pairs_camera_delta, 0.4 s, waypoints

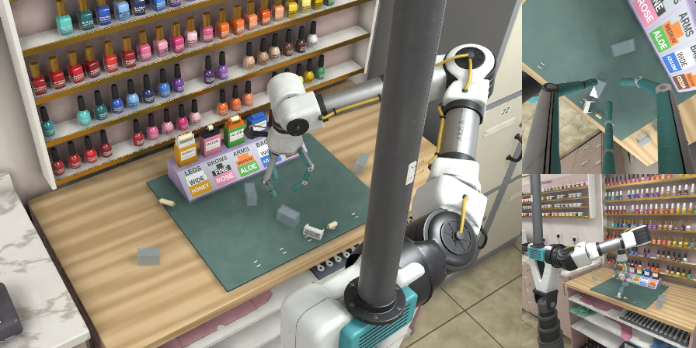R 50 29 1564, -2 67 74, 60 -58 55, 52, tips 0 -32 200, 28 16 199, -28 16 199. Base. Camera 1192, 4 -73 -68

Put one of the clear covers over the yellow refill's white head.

position x=+24 y=+43 z=+11 rotation rx=-1.0 ry=-0.8 rz=-2.5 grip=+1 thumb thumb_x=+0 thumb_y=+0 thumb_z=+0 index index_x=+0 index_y=+0 index_z=+0 middle middle_x=+0 middle_y=+0 middle_z=+0 | base forward=+0 left=+0 turn_left=+0.0
